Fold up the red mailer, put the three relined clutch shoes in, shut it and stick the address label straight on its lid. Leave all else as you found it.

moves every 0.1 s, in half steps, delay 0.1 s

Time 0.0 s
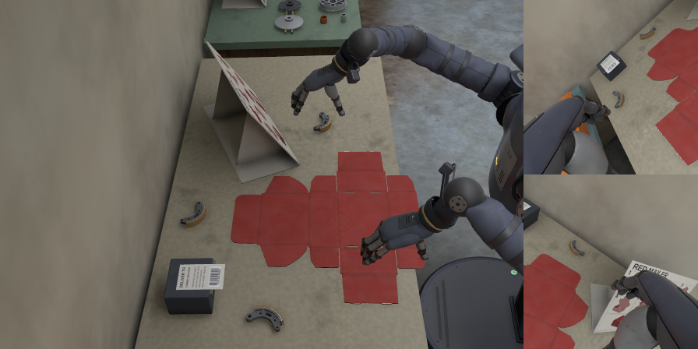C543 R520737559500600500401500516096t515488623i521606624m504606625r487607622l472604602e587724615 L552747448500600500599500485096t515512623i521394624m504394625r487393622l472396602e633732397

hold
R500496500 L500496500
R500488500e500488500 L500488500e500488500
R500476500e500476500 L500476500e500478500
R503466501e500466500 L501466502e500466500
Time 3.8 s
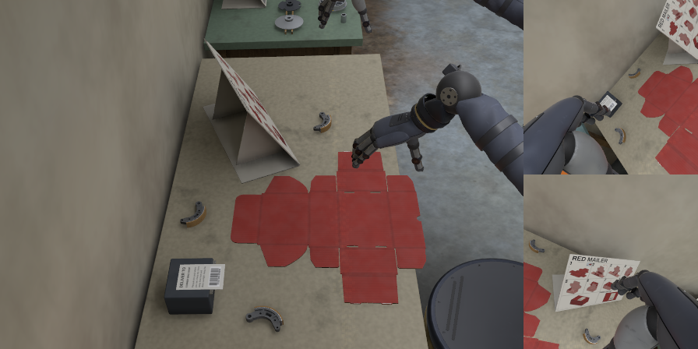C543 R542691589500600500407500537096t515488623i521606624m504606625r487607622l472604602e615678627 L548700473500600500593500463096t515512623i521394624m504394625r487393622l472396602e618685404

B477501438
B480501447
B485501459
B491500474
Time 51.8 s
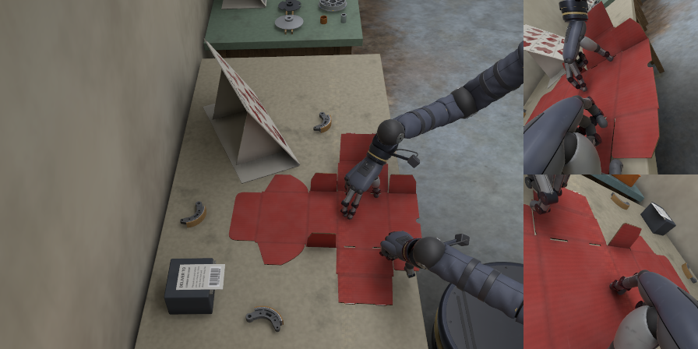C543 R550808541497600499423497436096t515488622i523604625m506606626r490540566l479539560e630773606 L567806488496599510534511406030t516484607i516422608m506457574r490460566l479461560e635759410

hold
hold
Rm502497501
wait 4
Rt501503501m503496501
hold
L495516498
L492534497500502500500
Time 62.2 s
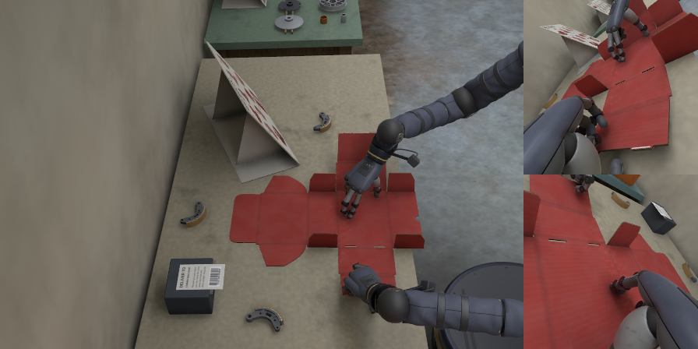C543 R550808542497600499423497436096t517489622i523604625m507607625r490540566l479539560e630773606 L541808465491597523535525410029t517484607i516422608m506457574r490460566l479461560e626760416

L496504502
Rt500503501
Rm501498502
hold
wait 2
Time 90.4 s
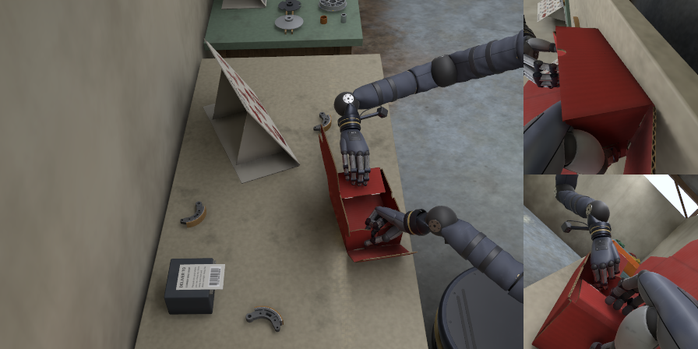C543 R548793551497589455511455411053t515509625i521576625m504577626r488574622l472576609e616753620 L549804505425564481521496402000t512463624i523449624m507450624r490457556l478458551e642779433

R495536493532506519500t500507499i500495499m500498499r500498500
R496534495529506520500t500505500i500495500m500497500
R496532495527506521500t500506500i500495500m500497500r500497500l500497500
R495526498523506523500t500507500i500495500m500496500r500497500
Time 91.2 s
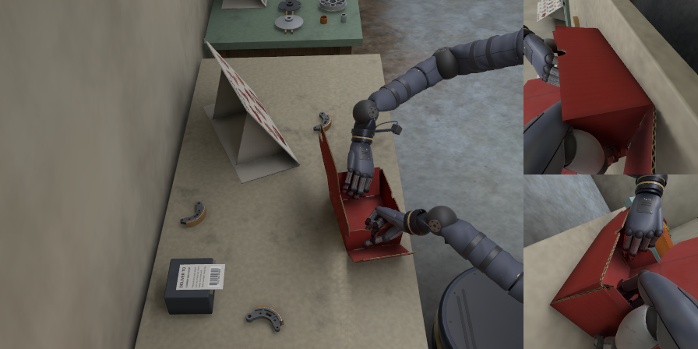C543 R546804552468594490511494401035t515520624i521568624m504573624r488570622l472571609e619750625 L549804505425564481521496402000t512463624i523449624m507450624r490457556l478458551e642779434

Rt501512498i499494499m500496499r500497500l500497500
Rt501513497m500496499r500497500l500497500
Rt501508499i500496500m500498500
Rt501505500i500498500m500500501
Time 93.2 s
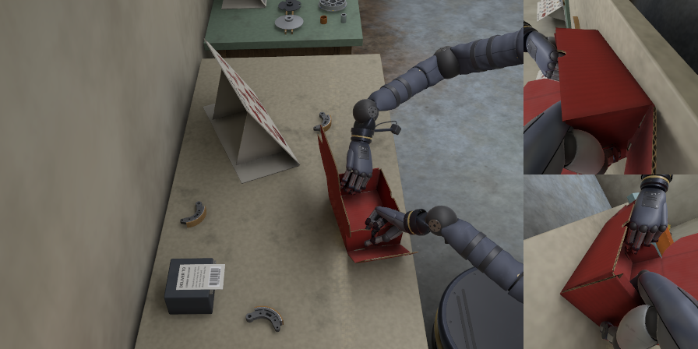C543 R545805555466594491510495401005t514537622i520556624m504558624r488559621l472559609e620750626 L549804505425564481521496402000t513463624i523449624m507450624r490457556l478458551e642779434

hold
hold
R498502496498500501500
R499504498499502512500t506517494i502491497m501495498r500497499l500497499
R499504498500502524500t505512496i502493497m501496498r500498500
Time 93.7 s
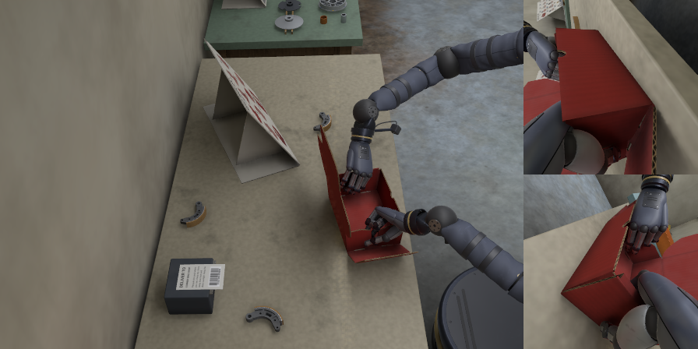C543 R545805555465593491511495401005t514537622i519556624m504557623r488558620l472559609e620750626 L549804505425564481521496402000t513463624i523449624m507450624r490457556l478458551e642779434

R499506498500504530500t505509498i501494498m501497499
R499510498502504530500t504507498i500493497e526506519
R499520498503506523500t503507499i499494498l501498500
R497528499505506515500t503506499m500498499
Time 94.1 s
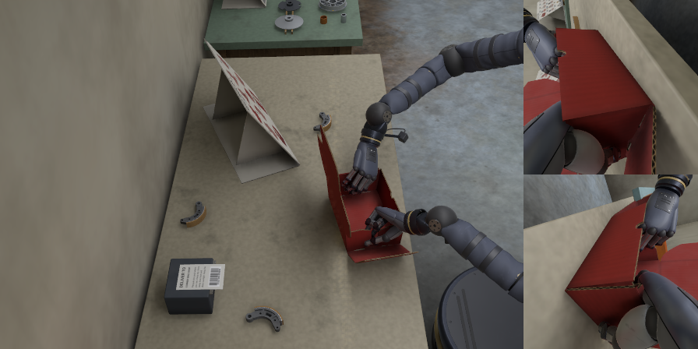C543 R544805555446584494509499400006t516535623i521556624m505557624r488558621l471558609e625752630 L549804504425564481521496402000t513463624i523449624m507450624r490457556l478458551e642779434

R497534499506506508500t502506499i500497499l501499500
R498536501509504505500t500511497i500497500m500500501r500501500l501499500
R498536501506504504500t500511497r500501500
R496530502503502503500t501510497
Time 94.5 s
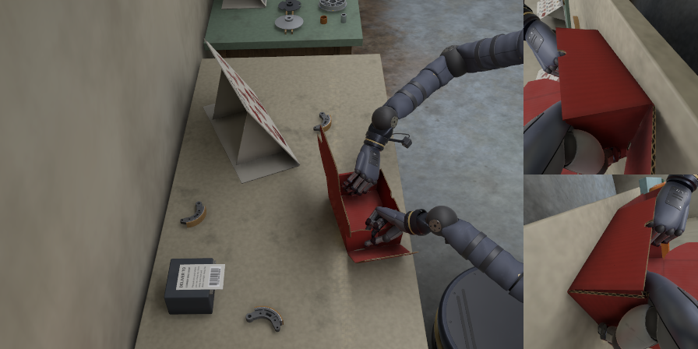C543 R544807555442581500505504400006t515534623i521554624m505556624r488558621l473557609e626752630 L549804504425564481522496402000t513463624i523449624m507450624r490457556l478458551e642779434

R497514503496496502500i500497499
R497500503490492502500r500501500
R497498503t501509498
R497500503495498504500
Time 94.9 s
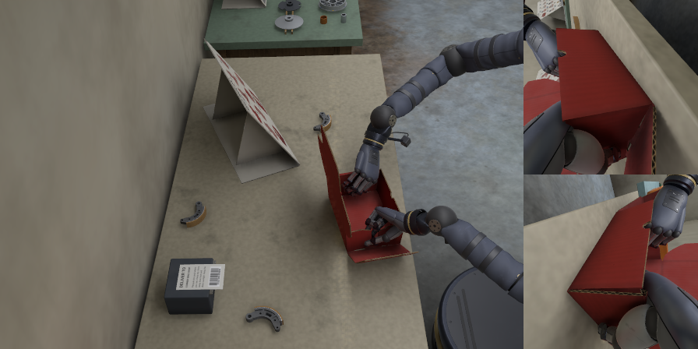C543 R544806555443582497507501400007t516534624i521554624m505556624r488558621l473556609e626752631 L549804504425564481521496402000t513463624i523449624m507450624r490457556l478458551e642779434

Rt500510497i500498499
hold
L498502501500500500500
hold
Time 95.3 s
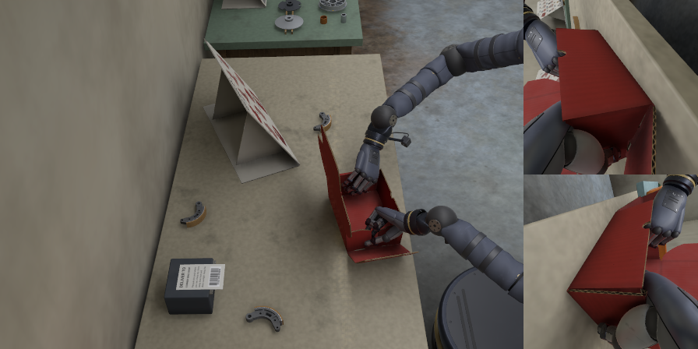C543 R544806555442581497507501400007t516534624i521555624m505556624r488559621l473556609e626752631 L549804504426564481521496402000t513463624i523449624m507450624r490457556l478458551e642779434

hold
Rt499509497
hold
hold
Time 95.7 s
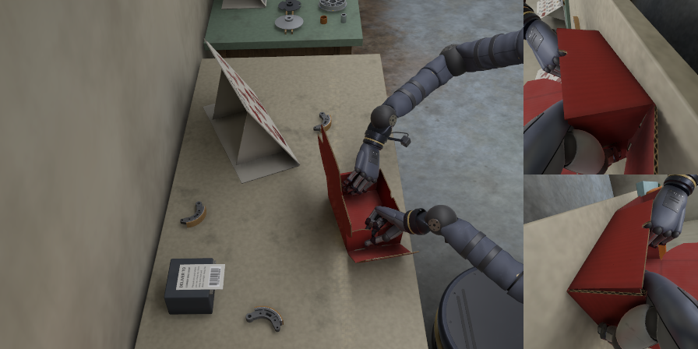C543 R544806555442581497507501400007t516534624i521555624m505556624r488559621l473556609e626752631 L549803505426564481521496402000t513463624i523449624m507450624r490457556l478458551e642779434

L498500501500500500500
hold
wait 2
L500502500t503483494m499507497
Lt501493498i499502499m499503499
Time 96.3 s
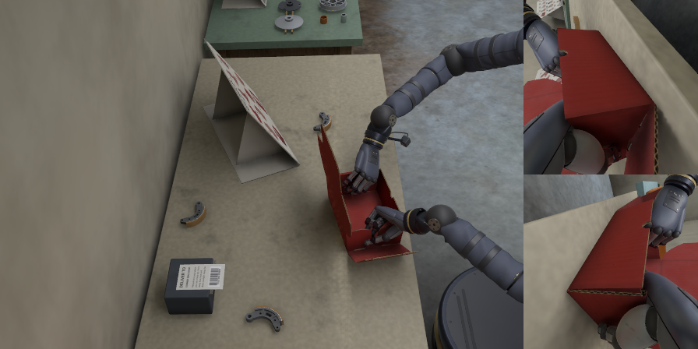C543 R544806555442581497507501400007t516534624i521555624m505556624r488559621l473556609e626752631 L549803505426565481521496402000t513463624i523449624m507450624r490457556l478458551e642779434

Lt500501500i500499500m500499500
Lt500502500i500498500m500498500
Rt499509497 Lt500503500i500497500m500497500
Lt500503500i500496500m500496500
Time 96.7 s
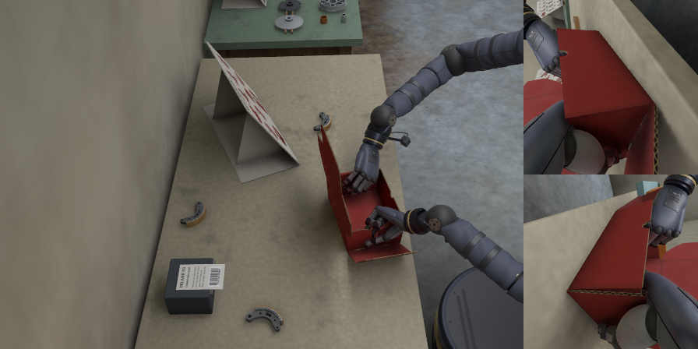C543 R544806555442581497507501400007t516534624i521555624m505556624r488559621l473557609e626752631 L549803505426565481522496402002t513465624i523448624m507448625r490457556l478458551e642779434

Lt501510500i501489501m500487500r500502503l500501503
Rl501499500 Lt502512500i501488501m500487501r500503504
Lt502511500i500491501r500502506l501502506
Lr500500504l500501504
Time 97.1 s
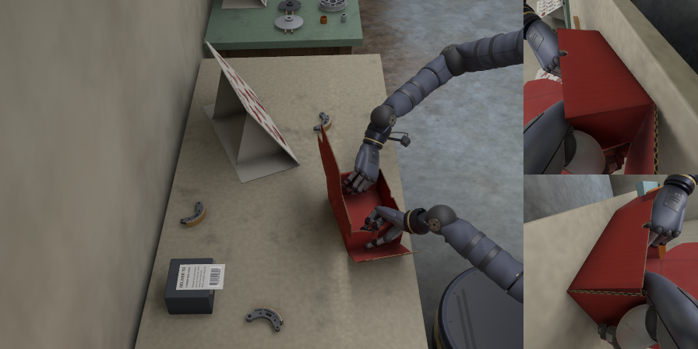C543 R544806555442581497507501400007t515534624i521555624m505556624r488559621l473557610e626752631 L549803505426565481522496402022t514474624i524437625m507437625r490459559l478459553e642779434

Lt501502500i500498500m499498500r500500503l500500503
Lt500498500i500499500r500500502l500500502
Lt500496500r500500502
L499508498499500503500r500500502
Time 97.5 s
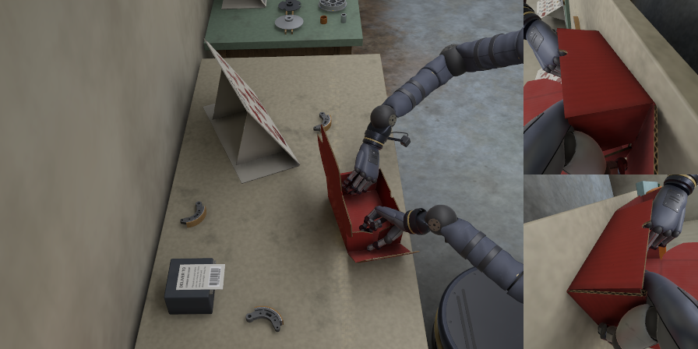C543 R544806555442581496507501400007t515534624i521555624m505556624r488559621l473556610e626752631 L549803505426565481521496402030t515478624i524433625m506433625r490460564l478460558e642779434

Rl500499499 L500516496498500505500r500500502l501500501
L505510496498500505500t499498500
Rt499511497i499496499m500499500 L509502496
Rl501500500 L512488497l500501501
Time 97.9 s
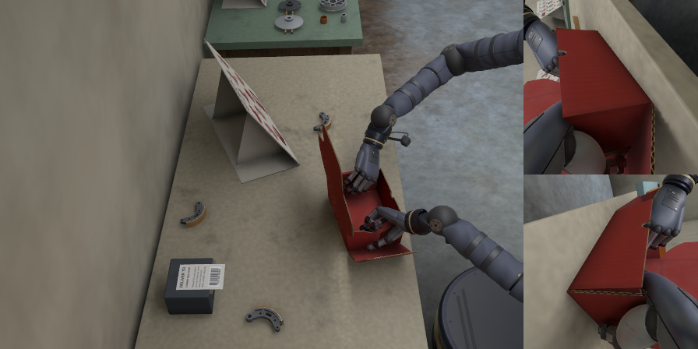C543 R544806555442581496507501400006t515534624i521555624m505557624r488559621l473557609e626752631 L549803504425563481522496402028t515475624i524433625m506432625r490460566l479460559e643779434

L520468500
Rt499510497m500498499l500499500 L525448502
L528434503501500502500t500499500
L526428504503500497500
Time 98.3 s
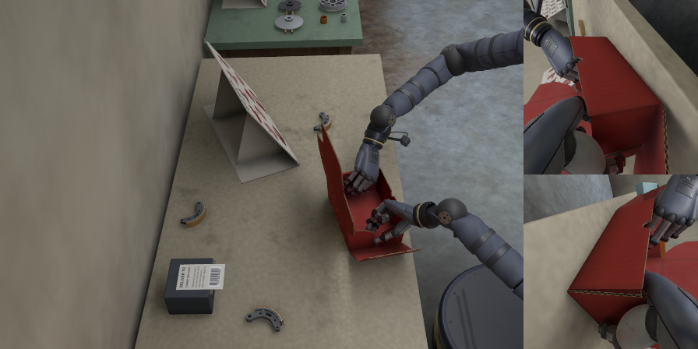C543 R544806555442581496507500400006t515535624i520555625m505557625r488559621l473557609e627752632 L554795504424562481522496402027t515474624i524433625m506432625r490460566l478461560e644779432

L523426503508498488500
L515438500516496476500
L504456498523496464500
L497468497526496456500
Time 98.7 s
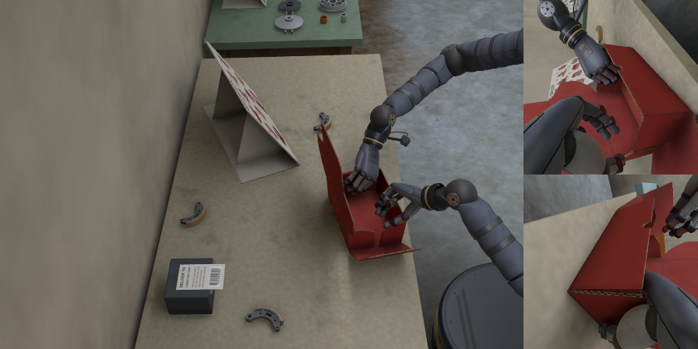C543 R544806555442581496508500400006t515535624i520555625m505557625r488559621l473557609e627752632 L558782505433573485523501403026t515474624i524433625m506432625r490460566l478461560e639777431

L493474494529494452500
L491478495531494451500e466492513
L492480497530494454500
L495482498523496464500
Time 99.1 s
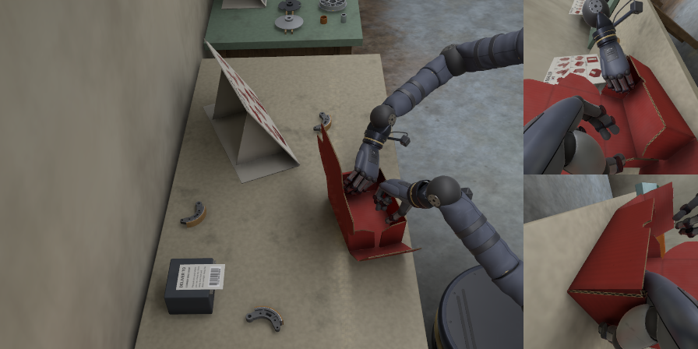C543 R544806555442581496508500400006t515535624i520555625m505557625r488559621l473557609e627752632 L558777504463593502530514406026t515473624i524433625m506432625r490460566l478461560e631774433

L497488497516498476500
L497494499508498488500
L500498500502500495500
L500500500
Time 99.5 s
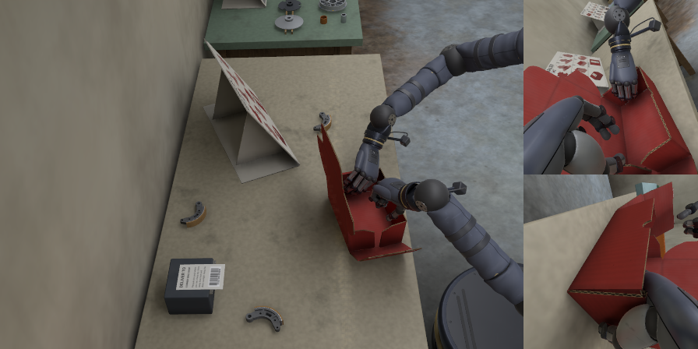C543 R544806555442581496508500400006t515535624i520555625m505557625r488559621l473557609e627752632 L558775504478597511534518408026t515473624i524433625m506432625r490460566l478461560e627773434

L498502501500500500500
hold
L500500500t500503501i500496501m500499500
Lt500513502i500485503m500491502r500502510l501501503
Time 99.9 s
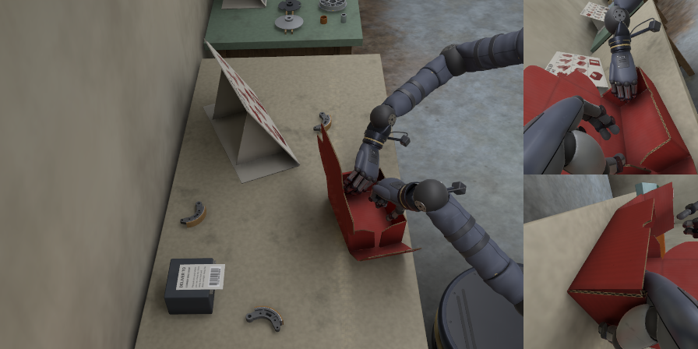C543 R544806555442581496508500400006t515535624i520555625m505557625r488559621l473557609e627752632 L558775504478597511534518408026t515474624i524433625m506432625r490460566l478461560e627773434

Lt500526501i499473501m500477502r499493535l501501520
Lt501530499i497472499m499471501r496468552l498482543
Lt501526497i497478496m498472498r498442543l493446541
Lr499448519l491437520
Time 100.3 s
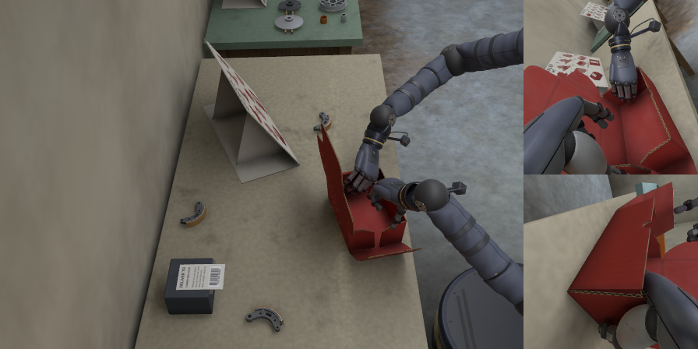C543 R544806555442581496508500400006t515535624i520555625m505557625r488559621l473557609e627752632 L558775504478597511534518408083t515502625i522402627m505406627r488442614l478454596e627773434

Lt500506498r501470502l495457499
Lr500484497l500483494
Li500499500l501494496
hold
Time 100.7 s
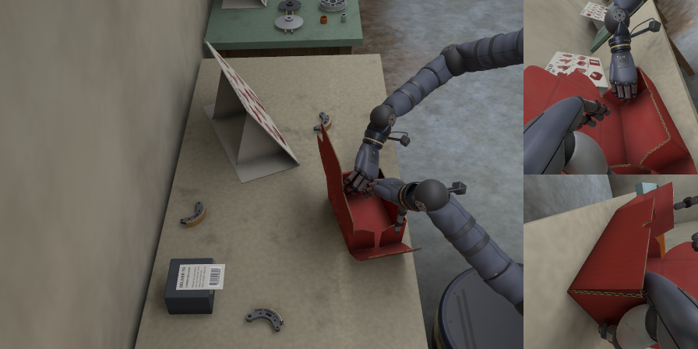C543 R544806555442581496508500400006t515535624i520555625m505557625r488559621l473557609e627752632 L558775504478597511534518408096t515512623i521395624m504394625r488396622l472398604e627773434

Lr500498500
hold
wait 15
L505498482504492498500t500488502i500505501m500506500r500506500l500506503
L512496462507484495500t500483502i500512501m500512500r500512500l500510505
